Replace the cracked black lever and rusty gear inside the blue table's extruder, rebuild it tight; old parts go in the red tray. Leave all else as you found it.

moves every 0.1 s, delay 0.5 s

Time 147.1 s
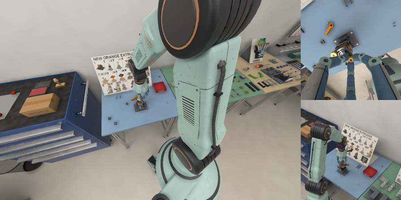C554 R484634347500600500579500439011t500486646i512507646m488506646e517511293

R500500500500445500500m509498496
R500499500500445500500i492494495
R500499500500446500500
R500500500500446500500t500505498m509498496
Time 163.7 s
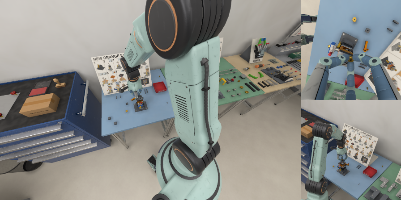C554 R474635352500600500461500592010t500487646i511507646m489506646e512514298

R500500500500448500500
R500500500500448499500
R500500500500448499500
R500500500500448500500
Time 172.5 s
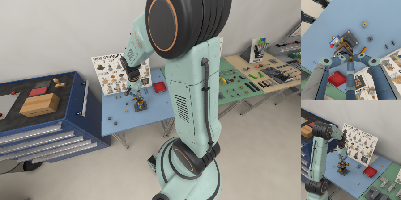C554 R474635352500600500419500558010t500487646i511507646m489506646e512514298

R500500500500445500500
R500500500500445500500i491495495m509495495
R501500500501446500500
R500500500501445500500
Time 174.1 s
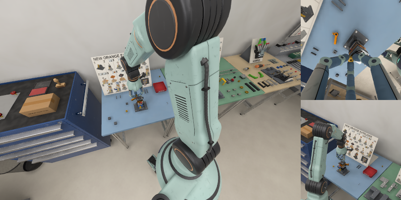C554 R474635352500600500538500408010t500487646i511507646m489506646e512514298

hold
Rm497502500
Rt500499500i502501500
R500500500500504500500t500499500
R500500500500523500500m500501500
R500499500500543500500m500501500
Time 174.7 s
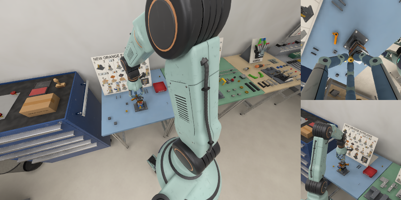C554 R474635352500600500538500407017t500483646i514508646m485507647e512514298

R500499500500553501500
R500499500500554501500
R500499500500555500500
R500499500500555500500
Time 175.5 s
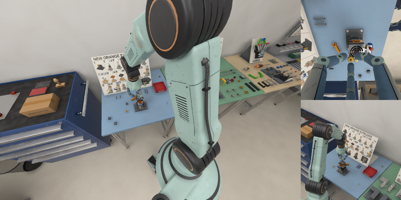C554 R474634352500600500445500416022t500481646i517510646m483510647e513514298

R500500500499554501500
R500501500499554501500
R500500500500555500500
R500500500500554500500
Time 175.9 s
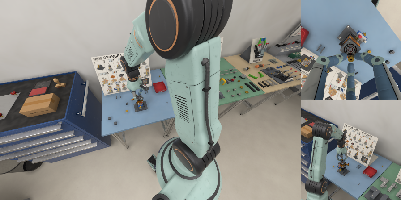C554 R474634352500600500404500474022t500481646i517510646m483510647e513514298

R500500500500554500500
R500500500500555500500
R500500500500555501500
R500500500500554501500
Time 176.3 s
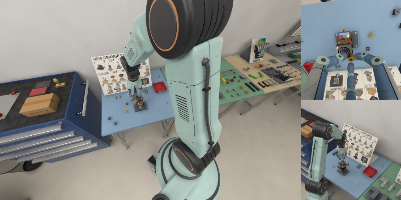C554 R474634352500600500422500563022t500481646i517510646m483510647e513514298

R500500500500555500500
R500500500500555500500
R500500500500555501500
R500500500500554501500
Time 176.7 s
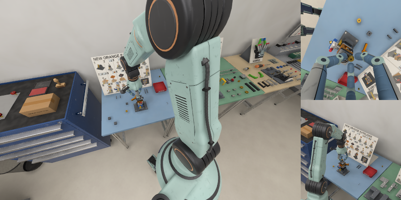C554 R474634352500600500483500598022t500481646i517510646m483510647e513514298

R500500500500554500500
R500500500500554500500
R500500500500555500500
R500500500500555500500
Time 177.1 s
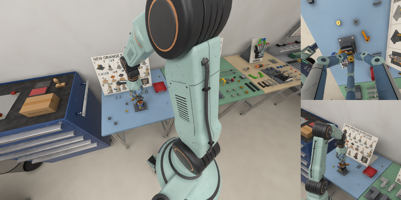C554 R474634352500600500570500572022t500481646i517510646m483510647e513514298

R500500500500554501500
R500500500500550501500
R500501500500532500500
R500502500500511499500
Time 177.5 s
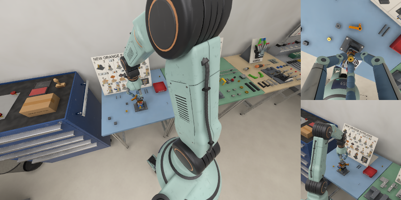C554 R474634352500600500600500508022t500481646i517510646m483510647e513514298

hold
R500501500500500500500
hold
hold
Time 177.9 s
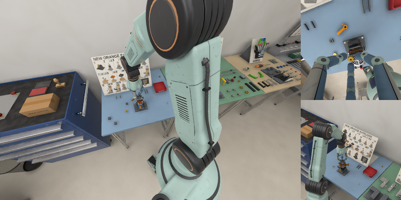C554 R474634352500600500578500437022t500481646i517510646m483510647e513514298

Rt500504500i496498500m505497500
hold
Rt500504500
Rm501499499
Rt500503499i496498498m505497497
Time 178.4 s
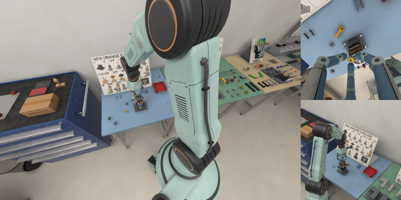C554 R474635352500600500575500434022t500481646i517510646m483510647e512514298

Rt500504498i494496497m507496496
R500500500500496500500t500502499i497498498m504498498
R500499500500477500500t500502499m505497498
R500499500500456500500t500503498i497498498
R500500500500448500500t500504498i495497498m507497497
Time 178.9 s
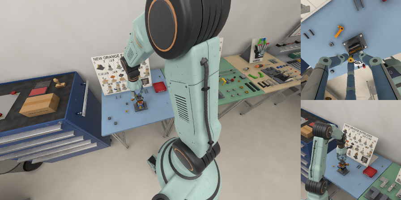C554 R474635352500600500575500434013t500486646i512507646m488507646e512514298

R500500500500445500500t500505498i495496497m508496496
R500499500500445500500t500505498i494495497
R500499500500446500500t500506497i493495496m508496495
R500500500500446500500
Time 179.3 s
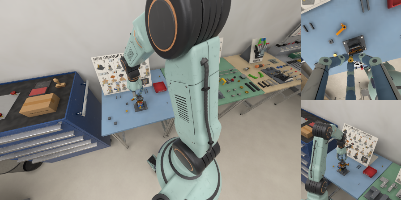C554 R474635352500600500596500473012t500486646i512507645m488506646e512514298

R500500500500445500500
R500499500501445500500m508496496
R500499500501445500500
R500499500500446499500
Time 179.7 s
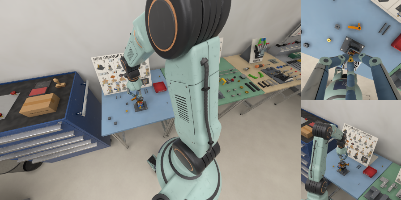C554 R474635352500600500585500552011t500486646i511507645m489506646e512514298

R500500500500445499500
R500500500500445500500
R500499500500446500500
R500499500500445499500
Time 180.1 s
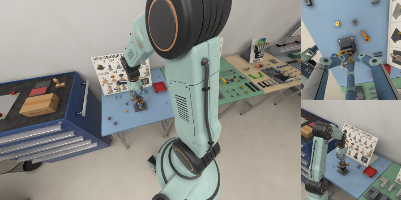C554 R474635352500600500528500596011t500486645i511507645m489506646e513514298

R500500500500445499500
R500500500500445500500
R501500500500445500500
R501500500500445499500
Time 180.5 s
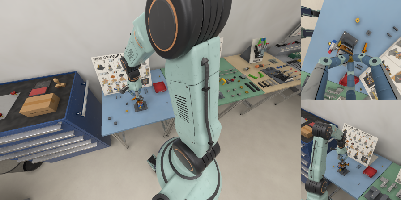C554 R474635352500600500448500586011t500487645i511507645m489506646e513514298

R500499500500445499500
R500500500500445500500
R500500500500445500500
R500499500501446500500
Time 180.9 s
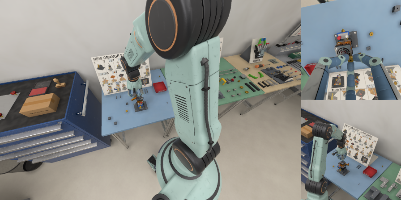C554 R474635352499600500402500520011t500487645i511507645m489506646e513514298

R500500500501445500500
R500500500500445499500
R500500500500446499500
R500500500500445500500t500505498i494494497
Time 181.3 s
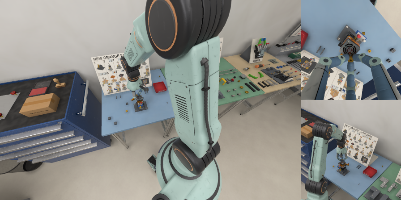C554 R474635352500600500420500440011t500487645i511507645m489506646e513514298

R500499500500448500500
R500499500500468500500
R500500500500489500500
Rt500504498i495496497m507496497
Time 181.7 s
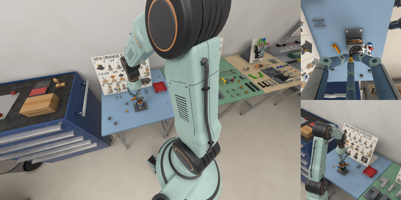C554 R474635352500600500500500400011t500487645i511507645m489506646e512514298

Rt500503499i497497498m505497498
Rt500502499i497498498m504498498
Rt500501499i499499499m501499499
Rt500499500i501500500m499501500
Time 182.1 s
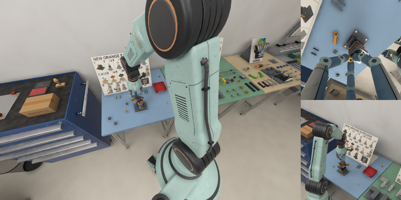C554 R474635352500600500538500408012t500486646i512506646m488506646e512514298

Rt500497500i503501500m497502500
Rt500497500i503501500
Ri502501500
Ri502502500m498501500
Rt500499500m498501500
R500500500500504500500t500499501i502502501
R500500500500523500500t500498501
R500499500500543500500
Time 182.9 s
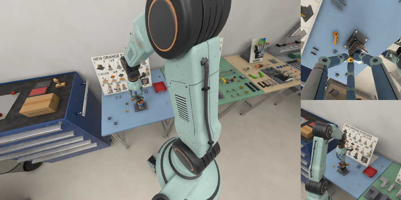C554 R474635352500600500538500408018t500482646i515508646m486508646e513514298

R500499500500553500500m499501500
R500499500500555500500
R500499500500555500500
R500499500500555500500
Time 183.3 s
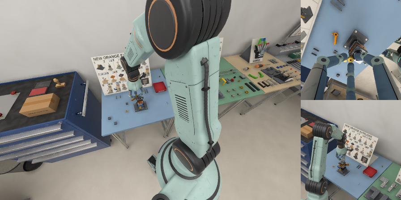C554 R474635352500600500515500401022t500481647i517509646m484509646e513514298

R500499500500554500500
R500499500500556501500
R500500500500555501500
R500500500500555500500
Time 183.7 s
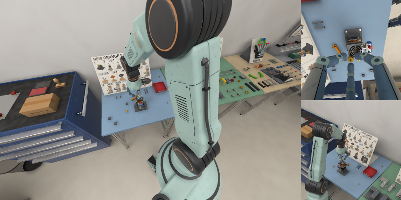C554 R474634352500600500446500416023t500480647i517510647m483510646e513514298

R500500500500554500500
R500500500500555501500
R500500500500555501500
R500500500500555500500
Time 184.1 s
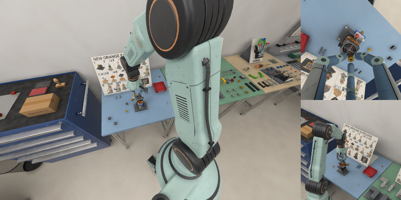C554 R474634352500600500401500484023t500480647i517510647m483510646e513514298

R500500500500555500500
R500500500500555501500
R500500500500554501500
R500500500500555501500
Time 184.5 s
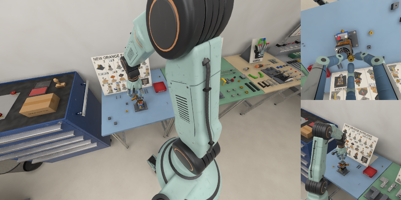C554 R474634352500600500428500570023t500480647i517510647m483510646e513514298

R500500500500555501500
R500500500500555500500
R500500500500555500500
R500500500500554501500
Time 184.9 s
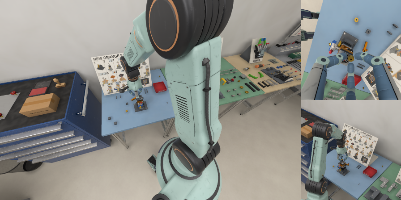C554 R474634352500600500493500600023t500480647i517510647m483510646e513514298

R500500500500555501500
R500500500500555500500
R500500500500555500500
R500500500500555501500
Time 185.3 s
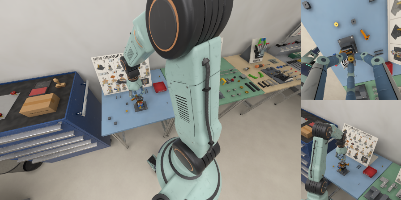C554 R474634352501600500569499573023t500480647i517510647m483510646e513514298

R500500500500554501500
R500500500500551500500
R500501500500532500500
R500502500500511500500
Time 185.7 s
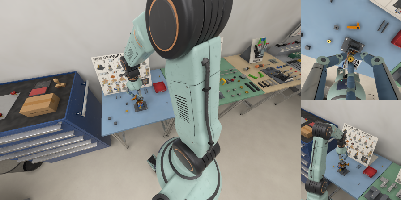C554 R474634352500600500599500487023t500480647i517510647m483510646e513514298

hold
hold
hold
Rt500505500i496497500m503498500
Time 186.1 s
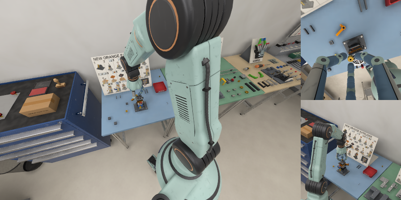C554 R474634352500600500576500435023t500480647i517510647m483510646e513514298

hold
Rt500505500i495497500m504498501
Rt500504500i496498500m504498500
Rt500501499i498500499m501500499
Rt500504498i495498497m504498497
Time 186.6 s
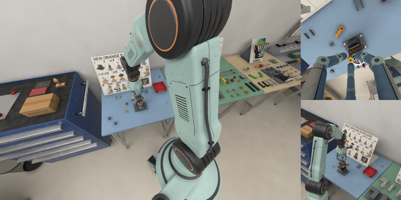C554 R474634352500600500575500434022t500481647i516509647m483510646e513514298

Rt500507496i491495495m508495495
Rt500508496
R500500500500488500500
R500500500500466500500
R500500500500450500500i493495496
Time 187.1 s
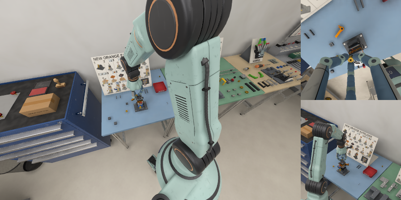C554 R474634352500600500575500434012t500486646i511507646m487508646e513514298

R500500500500445500500t500507497i493494496
R500500499500445499500m507497497
R500500499500445499500
R500500500500445500500
R500500500500446500500i494493496
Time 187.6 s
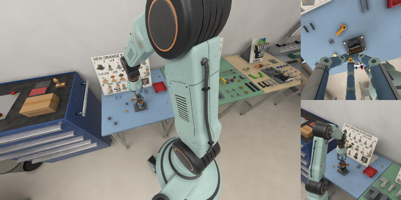C554 R474635352500600500593500462011t500487646i510507646m488507645e513514298

R500500500500446500500
R500500500500445500500
R501500500500445499500
R501500500500445499500
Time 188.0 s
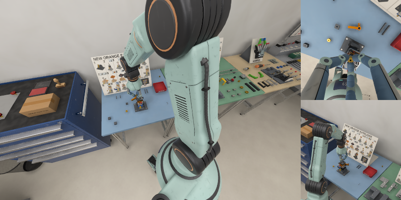C554 R474635352500600500585500553011t500487646i510507646m488507645e513514298

R500500500500445500500
R500500500500446500500
R500500500500445499500
R500500500500445499500
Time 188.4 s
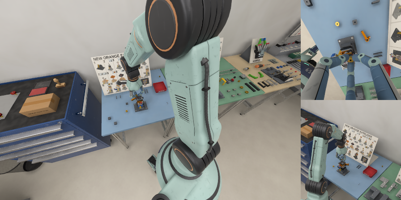C554 R474634352500600500519500598011t500487646i511506646m488507645e513514298

R500500500500445500500
R501500500500445500500
R501500500500446499500
R500500500500446499500
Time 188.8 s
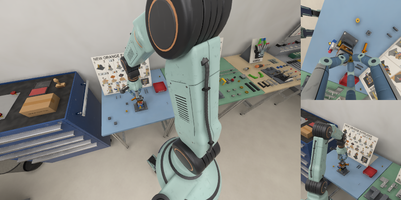C554 R474634352500600500449500586011t500487646i511506646m488507645e513514298

R500500500500445500500
R500500500500445500500i494492495
R500500501500445500500
R500500501500445499500
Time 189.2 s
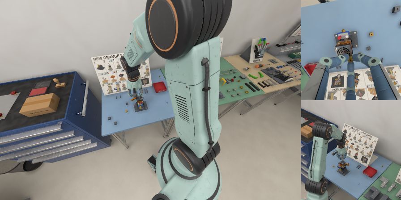C554 R474634352500600500400500509011t500487646i511506646m488507646e513514298

R500500500501445499500
R500500500500445500500
R500500500500446500500
R500500500500444500500
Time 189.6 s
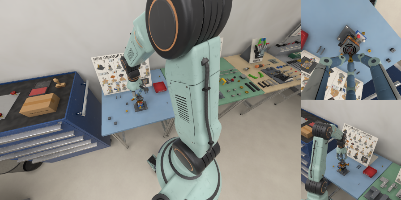C554 R474634352500600500419500441011t500487646i511506646m488507646e513514298

R500500500500457500500
R500500500500479500500
hold
Rt500505498i496495498m503498499
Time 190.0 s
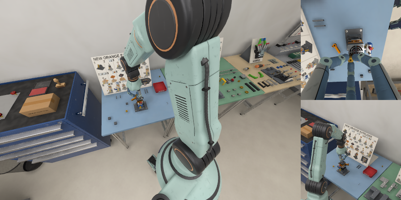C554 R474634352500600500500500400011t500487646i511506646m488507645e512514298

hold
Rt500503499i498498499m502499500
Rt500501500i500500499m501500500
Rt500498500i502501500m498501500
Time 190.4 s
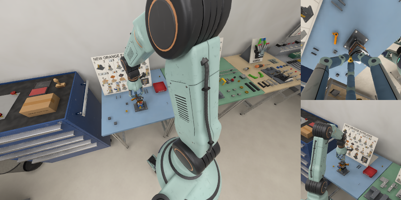C554 R474634352500600500539500408011t500487646i511505646m488507645e513514298

Rt500496499i503502499m497502499
hold
Rt500497500i503501500
Ri502501501m499501501
Ri502502501m499501501
R500500500500512500500t500499500
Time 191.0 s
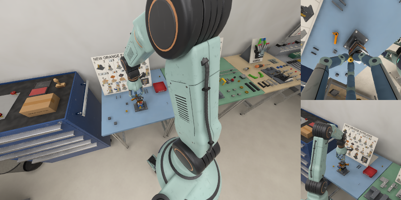C554 R474634352500600500538500408015t500484646i513507646m487508646e513514298

R500500500500534500500m499500500
R500499500500549500500
R500499500500553500500
R500499500500554500500
R500500500500555500500
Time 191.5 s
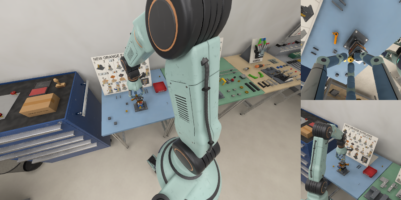C554 R474634352500600500536500407021t500481646i516509646m484510646e513514298

R500499500500554501500
R500499500500553501500
R500500500500554500500
R500500500500554500500
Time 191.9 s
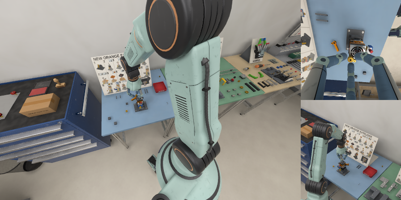C554 R474634352500600500465500406022t500481646i516510646m484509646e513514298

R500500500500555501500
R500500500500554501500
R500500500499554500500
R500500500499555500500
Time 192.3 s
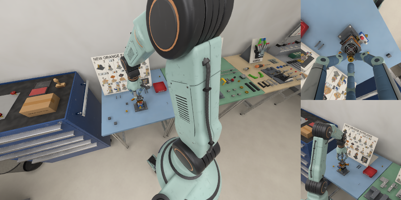C554 R474634352500600500408500461022t500481646i516510646m484509646e513514298

R500500500500554501500
R500500500500554501500
R500500500500553500500
R500500500500554500500
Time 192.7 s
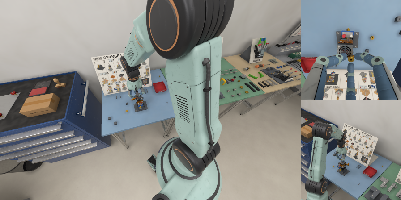C554 R474634352500600500414500551022t500481646i516510646m484509646e513514298

R500500500500554500500
R500500500500555501500
R500500500500554501500
R500500500500554500500
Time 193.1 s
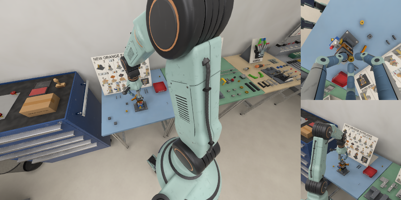C554 R474634352500600500469500595022t500481646i516510646m484509646e513514298

R500500500500554500500
R500500500500554500500
R500500500500554500500
R500500500500554501500
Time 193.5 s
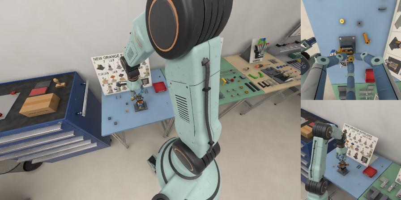C554 R474634352500600500549500587022t500481646i516510646m484509646e513514298

R500500500500554501500
R500500500500554500500
R500500500500541500500
R500502500500520500500
